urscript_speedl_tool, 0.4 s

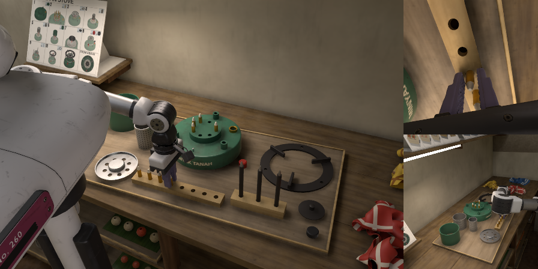R -132 730 764, 0 100 -1, -44 -1 -90, 19. Base. Camera 779, -3 60 80, 100 5 0

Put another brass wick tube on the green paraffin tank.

speedl(in_tool([0.000, 0.000, 0.000, 0.00, 0.00, 0.00]), a=5)
rq_move(254)
set_base([0.000, 0.000, 0.000])
